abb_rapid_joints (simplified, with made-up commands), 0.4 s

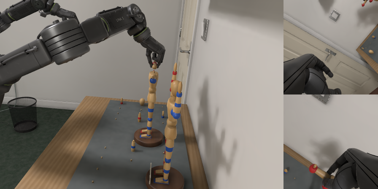R joints 137 52 -125 83 84 -76 75, 598 -384 308, 13 13 -98, 70 -71 0, 2, tips 13 28 104, 13 49 106, 5 37 55, -9 35 48, -18 34 44. L joints 116 56 -82 109 83 -63 17, 542 167 371, 42 1 -91, -72 61 -33, 17, tips 13 -19 104, 12 -60 105, 6 -37 62, -8 -33 55, -18 -33 50. Torso joints 587. Base. Camera -20 -1006 538, 62 69 -38, 76 -65 6
T_ROB_R: MoveAbsJ [136.7,52.4,-124.7,83.4,83.7,-76.4,74.9], v10, fine, tool0;
T_ROB_R: g_MoveTo 2.3;
T_ROB_R: Set_thumb [12.7,28.3,104.5];
T_ROB_R: Set_index [13.1,49.3,105.8];
T_ROB_R: Set_middle [5.3,37.2,54.7];
T_ROB_R: Set_ring [-8.6,35.4,48.2];
T_ROB_R: Set_little [-18.1,34.1,44.0];
T_ROB_L: MoveAbsJ [116.0,56.0,-81.6,108.9,83.1,-63.3,17.2], v10, fine, tool0;
T_ROB_L: g_MoveTo 16.7;
T_ROB_L: Set_thumb [12.6,-19.1,104.2];
T_ROB_L: Set_index [12.2,-60.0,105.4];
T_ROB_L: Set_middle [5.6,-36.8,62.4];
T_ROB_L: Set_ring [-8.2,-33.4,55.0];
T_ROB_L: Set_little [-18.0,-32.7,49.5];
Set_torso [586.8];
Set_base [0.0,0.0,0.0];

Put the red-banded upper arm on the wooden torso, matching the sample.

T_ROB_R: MoveAbsJ [136.3,52.7,-125.0,84.0,83.4,-77.0,77.1], v20, fine, tool0;
T_ROB_R: g_MoveTo 0.4;
T_ROB_R: Set_thumb [13.5,37.8,101.6];
T_ROB_R: Set_index [15.1,40.6,102.7];
T_ROB_R: Set_middle [5.2,37.2,54.5];
T_ROB_R: Set_ring [-8.7,35.6,48.0];
T_ROB_R: Set_little [-17.8,34.1,44.0];
T_ROB_L: g_MoveTo 17.0;
T_ROB_L: Set_thumb [12.8,-19.7,104.2];
T_ROB_L: Set_index [12.2,-59.8,105.4];
T_ROB_L: Set_middle [5.5,-36.8,62.5];
T_ROB_L: Set_little [-17.8,-32.6,49.2];
Set_base [-0.1,-0.3,0.0];
